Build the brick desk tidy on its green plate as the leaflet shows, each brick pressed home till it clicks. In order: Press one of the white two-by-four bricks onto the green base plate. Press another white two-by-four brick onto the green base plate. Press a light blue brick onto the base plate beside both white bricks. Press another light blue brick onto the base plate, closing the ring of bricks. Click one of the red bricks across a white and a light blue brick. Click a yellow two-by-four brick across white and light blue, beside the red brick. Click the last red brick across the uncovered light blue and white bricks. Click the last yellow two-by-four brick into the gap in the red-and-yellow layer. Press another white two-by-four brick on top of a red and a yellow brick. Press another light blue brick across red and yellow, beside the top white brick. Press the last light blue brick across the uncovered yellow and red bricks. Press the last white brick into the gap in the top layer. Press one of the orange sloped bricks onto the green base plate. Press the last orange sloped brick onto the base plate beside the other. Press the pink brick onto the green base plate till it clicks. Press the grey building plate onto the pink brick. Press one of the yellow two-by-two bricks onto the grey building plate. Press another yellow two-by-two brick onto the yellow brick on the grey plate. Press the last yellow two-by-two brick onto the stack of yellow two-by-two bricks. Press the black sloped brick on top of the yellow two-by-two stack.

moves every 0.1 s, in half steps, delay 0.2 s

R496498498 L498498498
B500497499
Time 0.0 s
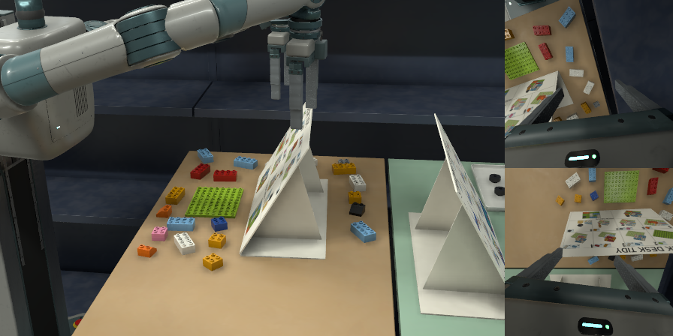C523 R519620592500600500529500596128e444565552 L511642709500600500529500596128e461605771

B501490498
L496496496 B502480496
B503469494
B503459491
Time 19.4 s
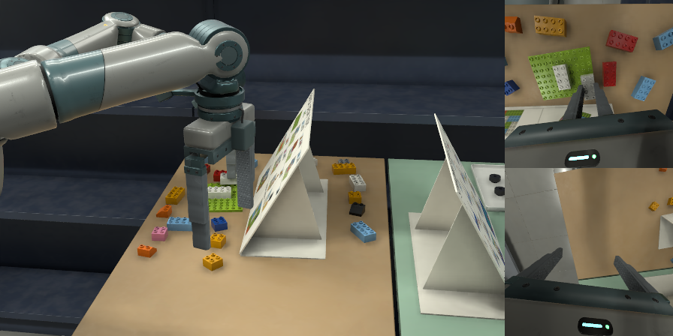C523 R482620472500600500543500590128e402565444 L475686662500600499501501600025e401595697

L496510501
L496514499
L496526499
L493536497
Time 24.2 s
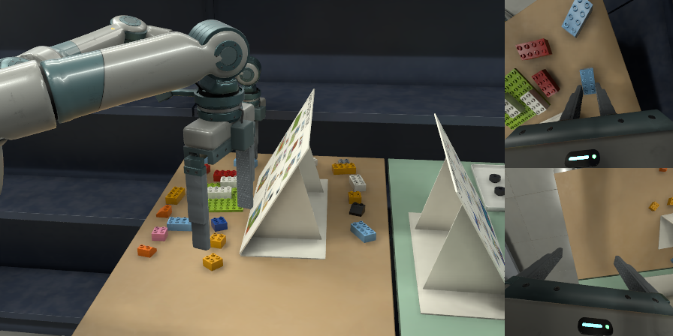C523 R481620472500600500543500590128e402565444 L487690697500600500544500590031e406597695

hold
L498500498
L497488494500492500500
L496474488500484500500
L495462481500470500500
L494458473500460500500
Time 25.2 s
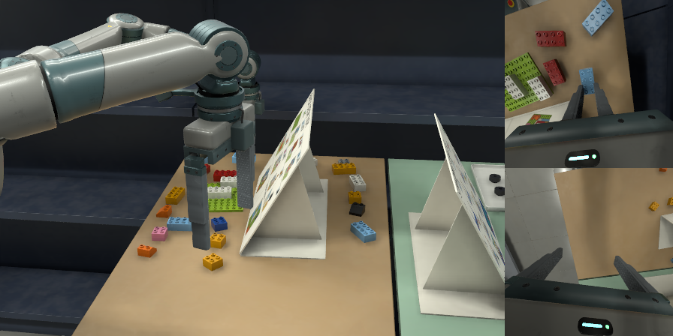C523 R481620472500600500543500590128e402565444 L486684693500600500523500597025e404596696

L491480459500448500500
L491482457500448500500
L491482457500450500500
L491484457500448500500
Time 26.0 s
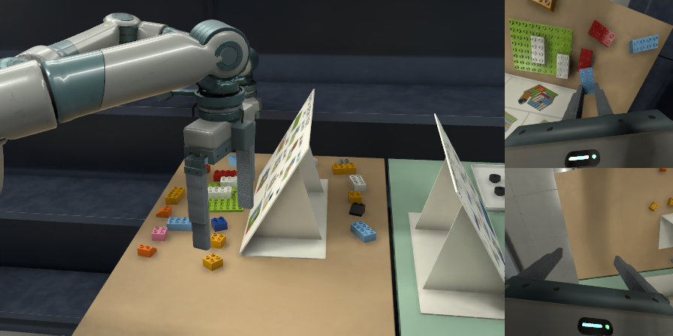C523 R482620472500600500543500590128e402565444 L484679681500600500468500595025e402595697

L491488455500448500500
L491488457500450500500
L491490457500450500500
L491490457500448500500
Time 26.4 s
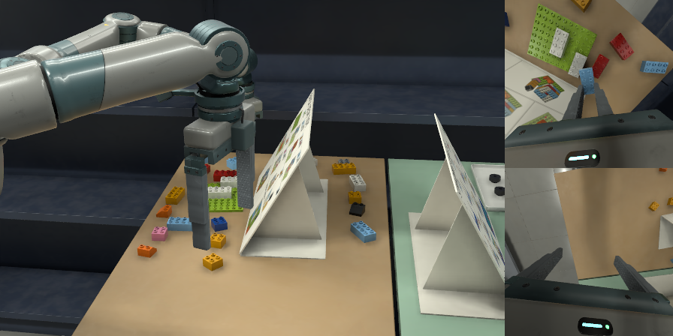C523 R482620472500600500543500590128e402565444 L483678675500600500445500584025e402595697

L491490455500448500500
L491492455500448500500
L491494455500448500500
L491496455498448498500
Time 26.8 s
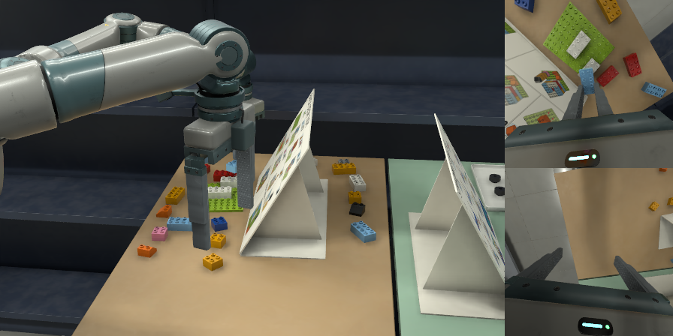C523 R482620472500600500543500590128e402565444 L482677667500600500422500563025e403595696

L491498455498448498500
L491500455498448498500
L491508457500448500500
L492514461500448500500
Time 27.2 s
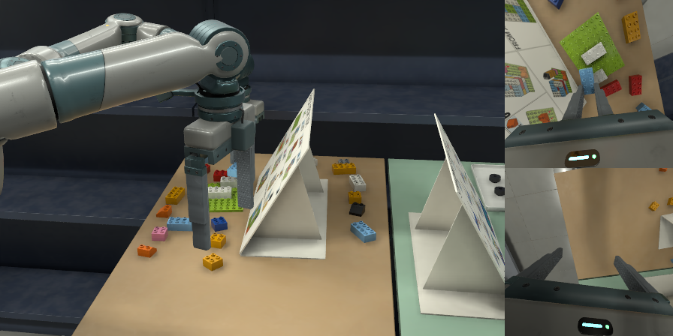C523 R482620472500600500543500590128e402565444 L481677661500600500409500542025e404595696

L493524469500450500500
L493528479500454500500
L494522487500468500500
hold
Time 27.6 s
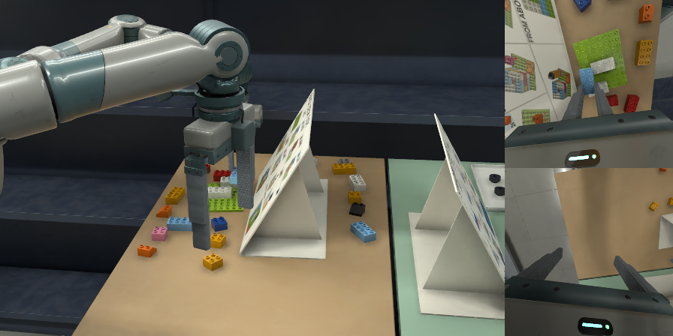C523 R482620472500600500543500590128e402565444 L480679655500600500401500512025e406596695

L497502496500492500500
hold
hold
hold
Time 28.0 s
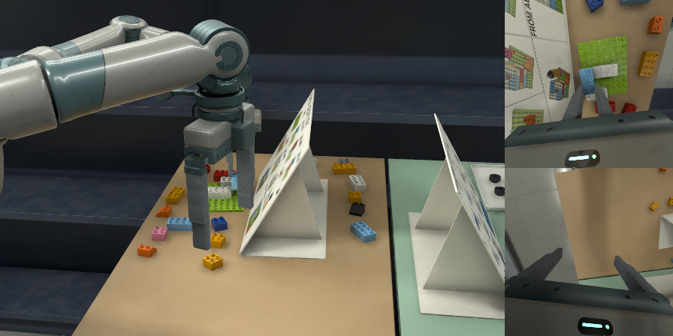C523 R482620472500600500543500590128e402565444 L480682654500600500400500501025e407597695

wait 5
L496510501
L496520501500502500500
L496526501
L496526501
L496520503
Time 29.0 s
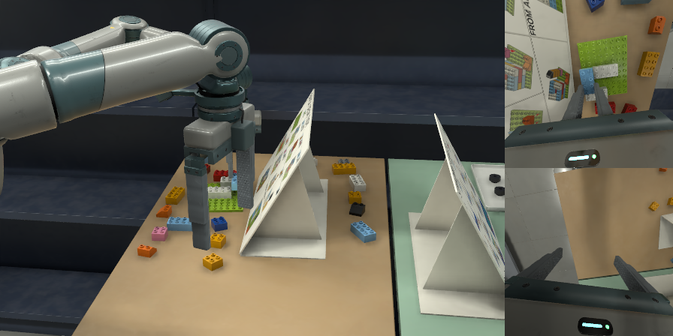C523 R482620472500600500543500590128e402565444 L480683654500600500400500501025e407597695

L496520501
L494532499504500497500
L493546497506500499500
L493546497508500499500
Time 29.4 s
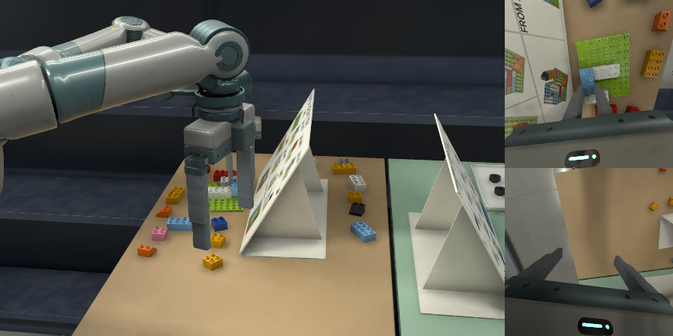C523 R482620472500600500543500590128e402565444 L479687654500600500400500501025e407597695

L493540497
L496520499500502502500
L496504499494502503500
L498500498
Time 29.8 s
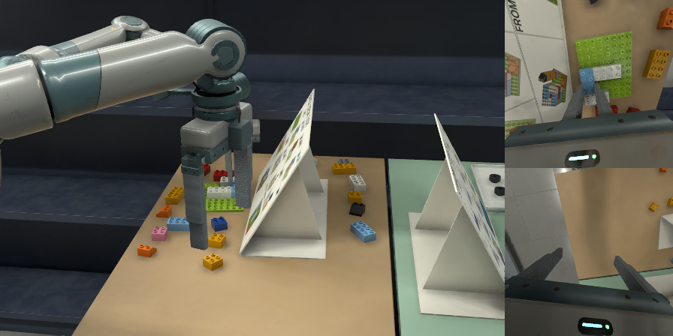C523 R481620472500600500543500590128e402565444 L479689654502600503400502501025e408598694

L498498498
hold
hold
hold
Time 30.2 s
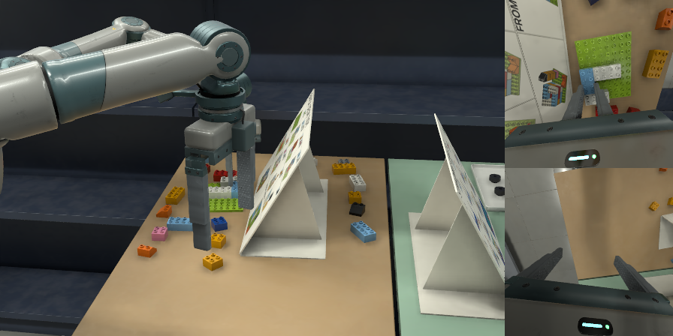C523 R482621472500600500543500590128e402565444 L479689654500600500400500501025e408597694

hold
L496498499500500500510
L496498499500500500506
hold
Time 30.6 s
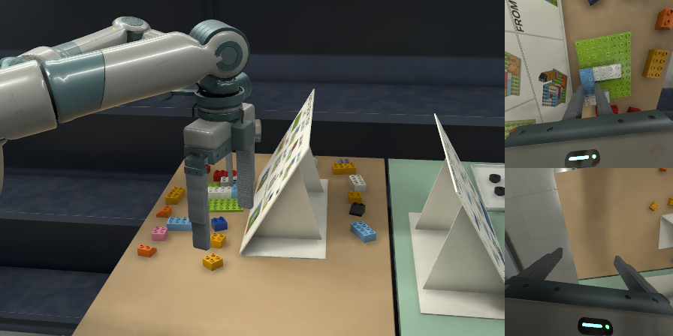C523 R482620472500600500543500590128e402565444 L479689654500600500400500502025e408597694

L498494500500500500497
L498488500
L498474500
L496456503e494500503
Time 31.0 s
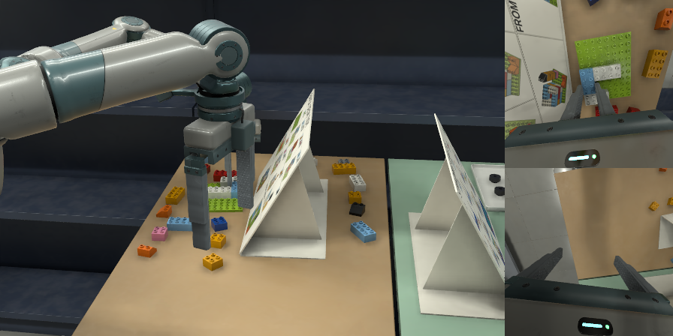C523 R482620472500600500543500590128e402565444 L479689654500600500400500502030e408597694

L488440516500496500500e479498509
L479434536500492500500e464490514
L464444568500486500503e444474519
L452464595500480500500
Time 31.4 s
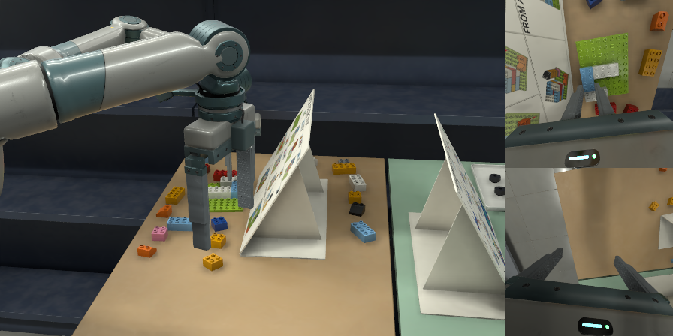C523 R482620472500600500543500590128e402565444 L479684655500600500400500501028e406597695

L443484614500478500500
L439500623500476500500
L437508627500476500500
L437514628500476500500
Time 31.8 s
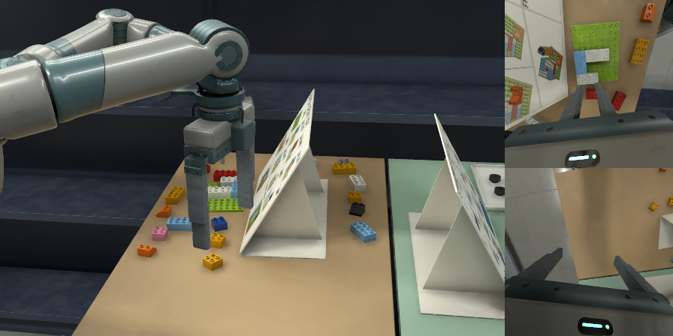C523 R481620472500600500543500590128e402565444 L473677667500600500400500492031e396592699

L438514629500476500500e437480510
L437518628500476500500
L439522623500476500500
L443528612502478500500
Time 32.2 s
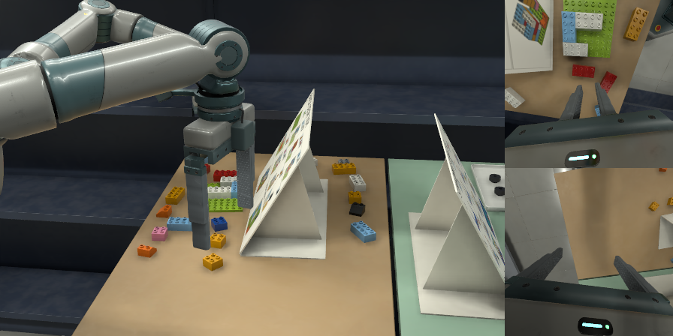C523 R482620472500600500543500590128e402565444 L465679687500600500402500480031e384586701

L455534586502482500500
L469536558502486500500
L483534531
L492530513
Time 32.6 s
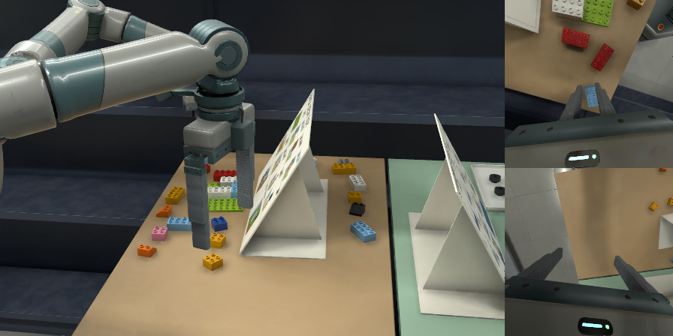C523 R481620472500600500543500590128e402565444 L456683705500600499405500468031e377584702

L497526505
L498522500
hold
hold
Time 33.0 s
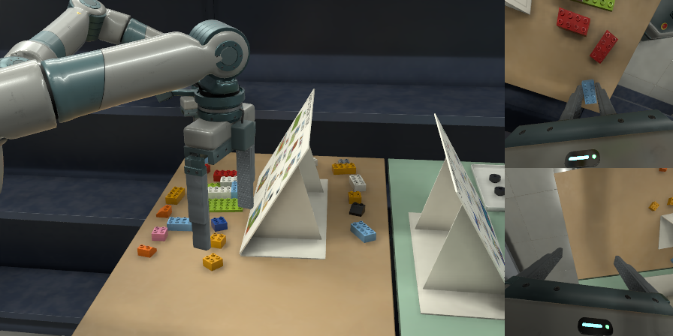C523 R482620472500600500543500590128e402565444 L455689709500600500406500465031e377585702

hold
hold
L498502498500500500469
hold
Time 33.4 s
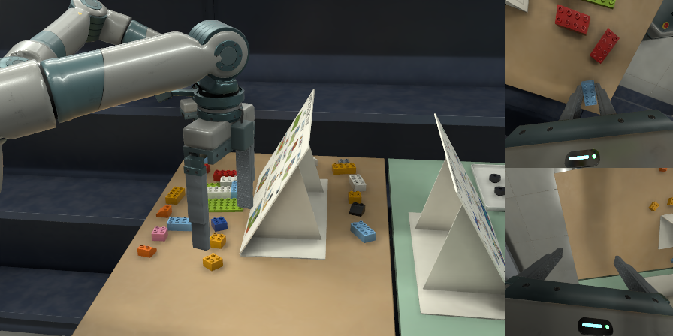C523 R481620472500600500543500590128e402565444 L455690709500600500406500465031e378585702

hold
hold
L498500498
L499480494
L500458486500504500500
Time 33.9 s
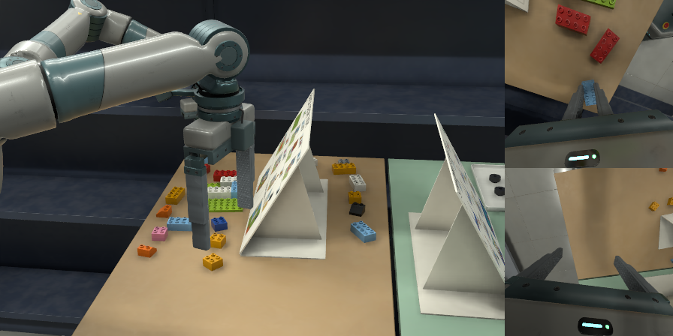C523 R481620472500600500543500590128e402565444 L455690710500600500407500464025e378585702

L506436459500510500500e490492500
L509428428500516500500
L514438395500520500500
L518452372500524500500
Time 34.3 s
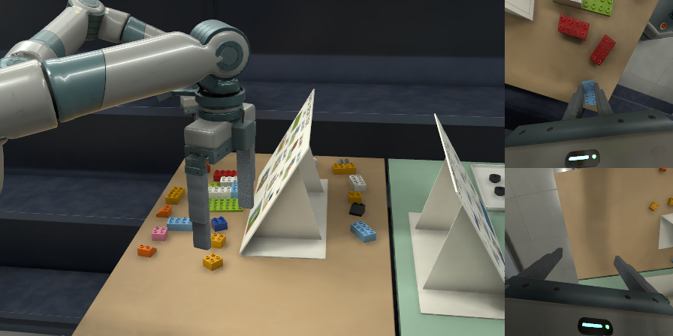C523 R482620472500600500543500590128e402565444 L455685707500600500406500467025e376584702

L522468359500526500500
L523476354498526500500
L523482353498526500500e554522495
L521486355498524500500e562530494
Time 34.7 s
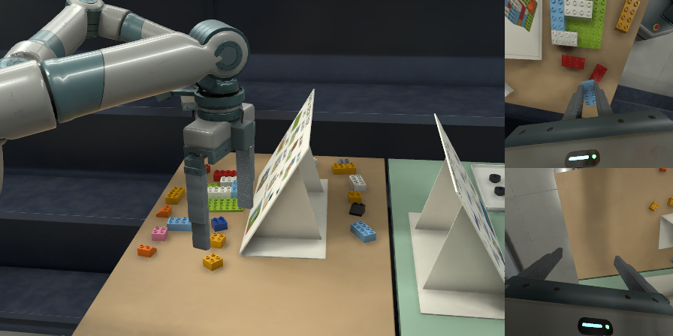C523 R481620472500600500543500590128e402565444 L458678690500600501403500477025e377583702

L520498359498524500500e571536491
L518512372500524500500e571536491
L513530403500520500500
L508538436500516500500
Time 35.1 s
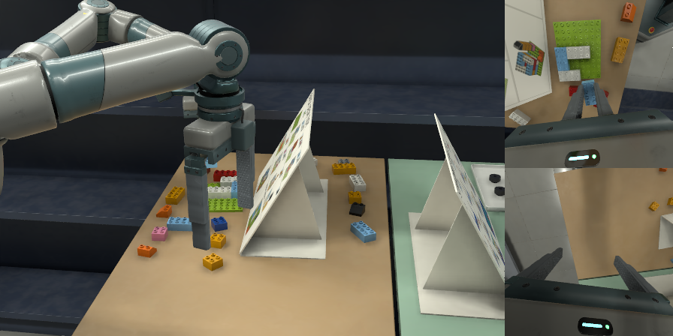C523 R482620472500600500543500590128e402565444 L461676668500600500400500491025e385586701

L503530467
hold
L497504494
hold
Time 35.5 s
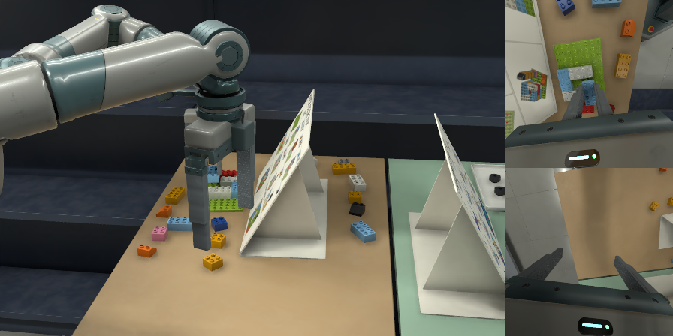C523 R482620472500600500543500590128e402565444 L463681655500600501400500500025e394590699

hold
hold
L500510498
L500520498500502498500
L500526498
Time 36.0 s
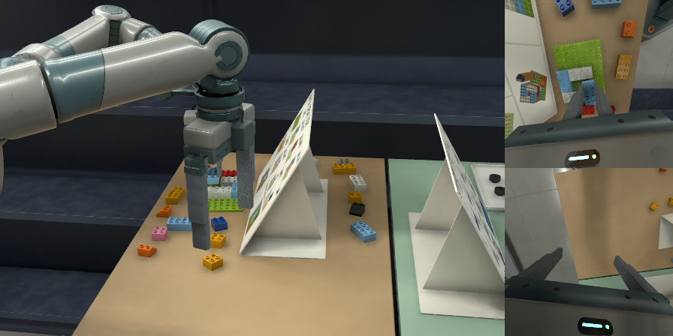C523 R482620472500600500543500590128e402565444 L463682654500600500400500501025e394590699

L500526498
L500520498
L500520498498500500500
L495534497496500501500
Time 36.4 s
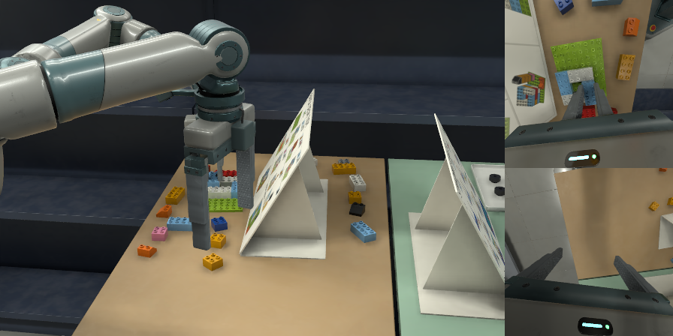C523 R482620472500600500543500590128e402565444 L463685654500600500400500502025e395591699

L493548497494500501500
L491544497
L494538499494500501500
L494520499498500502500
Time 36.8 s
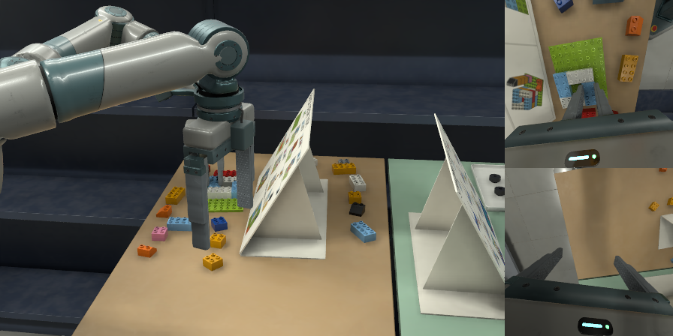C523 R481620472500600500543500590128e402565444 L463689654501600499400501502025e396591698

L496502501502500502500
L496498501
hold
hold
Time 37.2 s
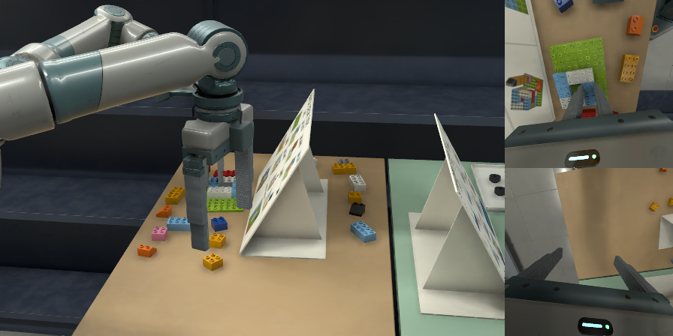C523 R481621472500600500543500590128e402565444 L463689654501600499400501502025e396591698

hold
hold
hold
L498498498502500502510
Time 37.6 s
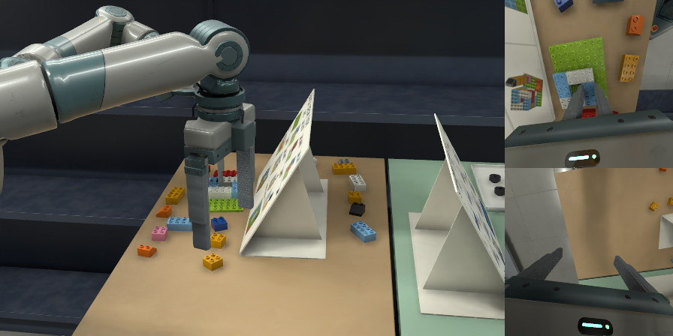C523 R482620472500600500543500590128e402565444 L463689654501600499400501502025e396591698

L498498498502500502506
hold
hold
L498500500500502500500
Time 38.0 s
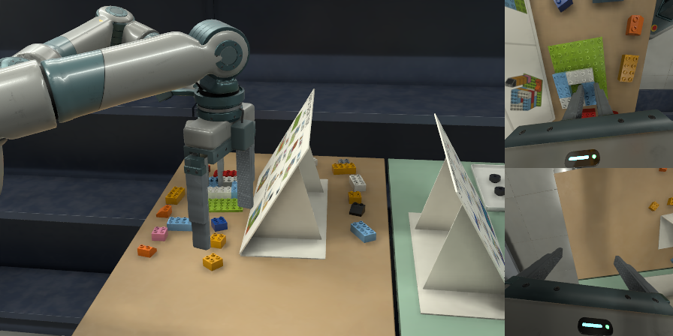C523 R482620472500600500543500590128e402565444 L463689654500600500400500502025e397591698

hold
L498498500
L498496500
L498490498
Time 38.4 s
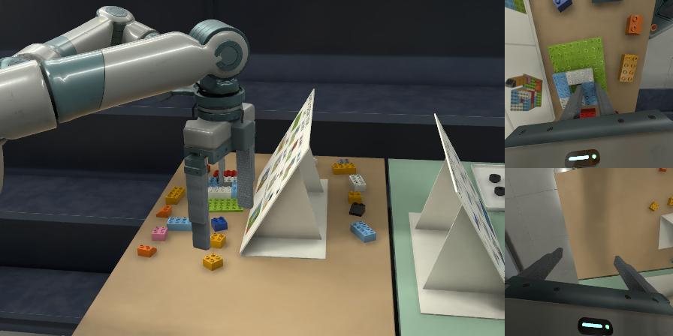C523 R481620472500600500543500590128e402565444 L463689654500600500400500502031e397591698

L498476498
L496460501
L492444511500504500500
L486436527500510500500e467486507
L476446554500520500500e449478510
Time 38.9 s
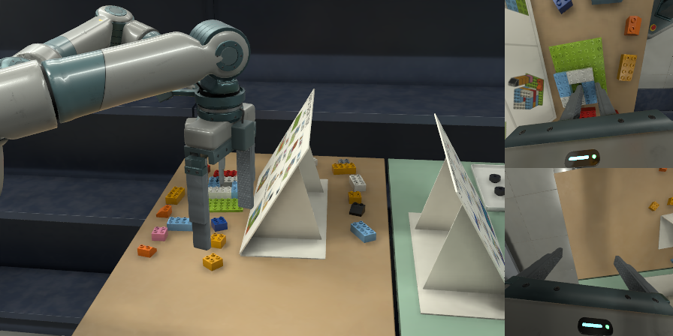C523 R482620472500600500543500590128e402565444 L463686654500600500400500502031e396591699

L464466581500528500500e433478513
L456492602500534500500e427472512
L451512611500536500500
L451528609500536500500
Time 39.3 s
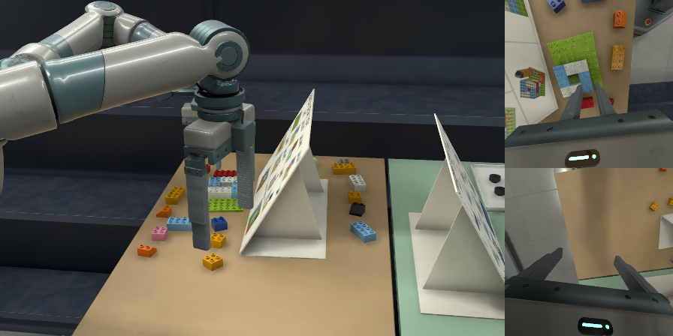C523 R482620472500600500543500590128e402565444 L462679659500600500400500509031e388587700

L455538600500534500500
L466540576500530500500
L478540550502522500500
L488536526502514500500
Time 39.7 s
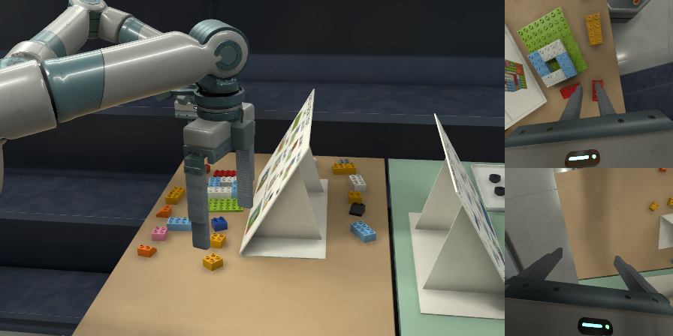C523 R481620472500600500543500590128e402565444 L454681678500600499404500530031e378583702

L494532511
L496528503
L498522500
hold
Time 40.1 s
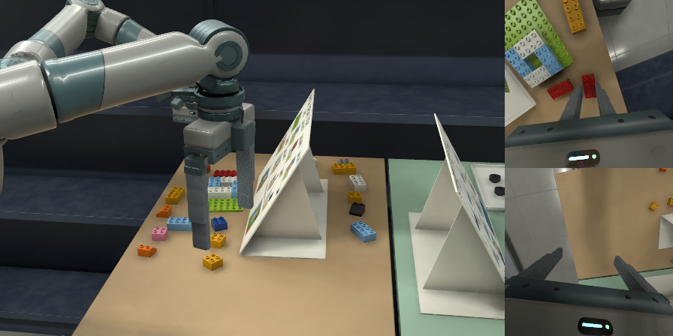C523 R482620472500600500543500590128e402565444 L452688684500600500408500539031e377583702

hold
hold
hold
L498502500500500500469
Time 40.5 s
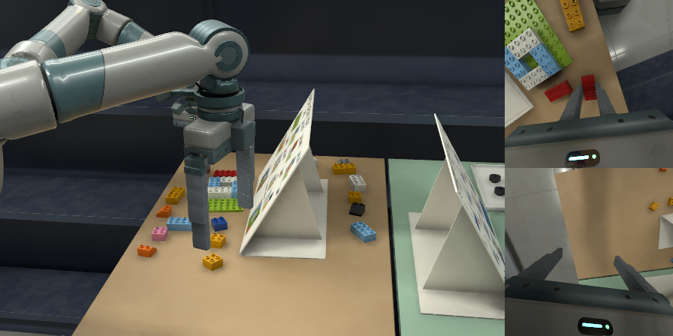C523 R481620472500600500543500590128e402565444 L452690684500600500408500539031e378583702

hold
hold
hold
L498498498
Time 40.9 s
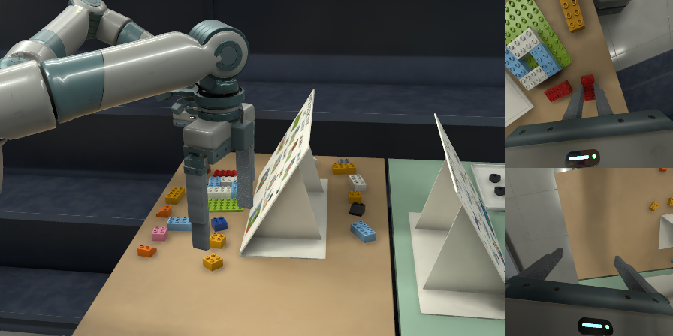C523 R481620472500600500543500590128e402565444 L452690684500600500408500539025e378583702

L497478496500498500500
L502456486500494500500e490500502
L511434458500484500500
L524428423500474498500
L535440391500466500500
L542458372500460500500
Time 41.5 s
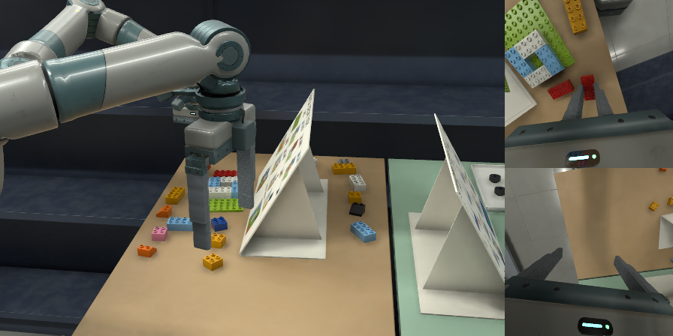C523 R482620472500600500543500590128e402565444 L452686683500600500407500537025e376583702

L545478365500460500500
L544492369500460500500
L536508393498466500500
L524520421498474498500
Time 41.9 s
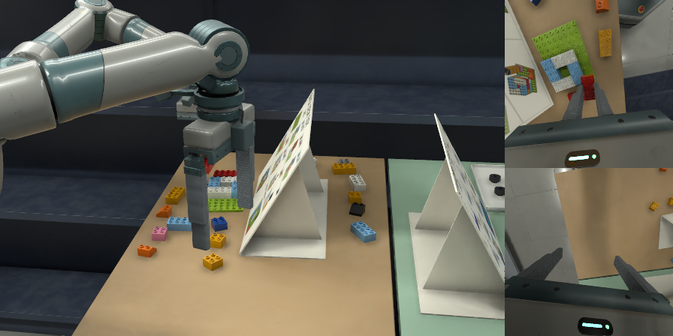C523 R481620472500600500543500590128e402565444 L457678667500600500402500520025e385585701

L511520456
L504512477500492498500
hold
hold
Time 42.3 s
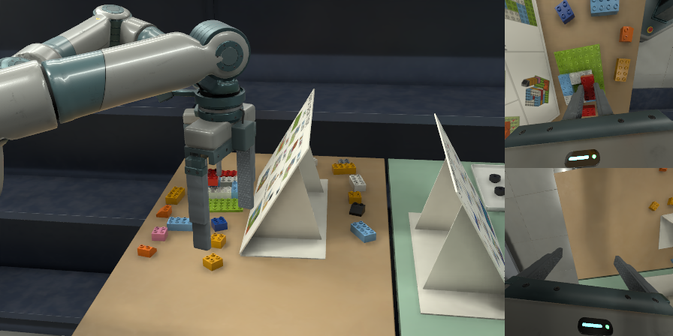C523 R482620472500600500543500590128e402565444 L463680651500600500400500502025e396590699

hold
hold
L496502501
L496506501
L498510500
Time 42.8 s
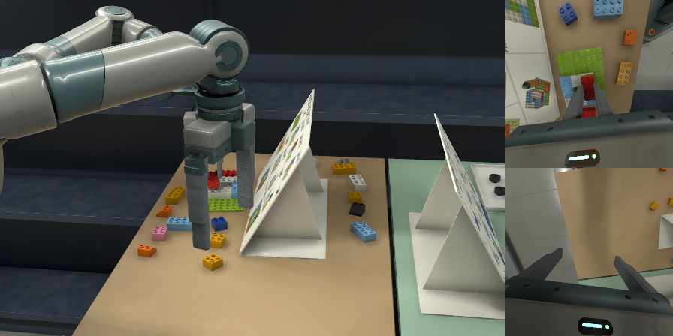C523 R482620472500600500543500590128e402565444 L463681650500600500400500501025e397591698

L498514498
L497526496
L495536497
L493536497
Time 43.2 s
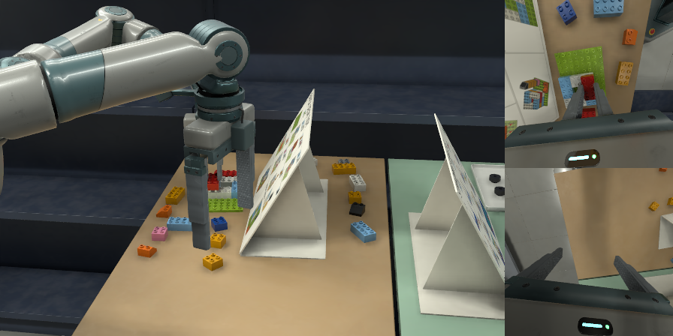C523 R482620472500600500543500590128e402565444 L463683650500600500400500501025e397591698

hold
L496516499
L498502498
L498500498
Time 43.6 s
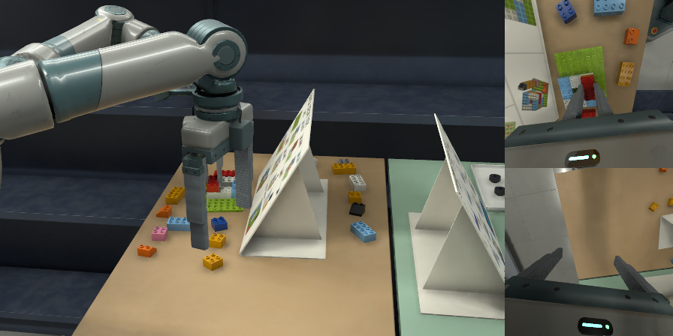C523 R481620472500600500543500590128e402565444 L463684650502600501400502501025e398591698

hold
hold
hold
hold
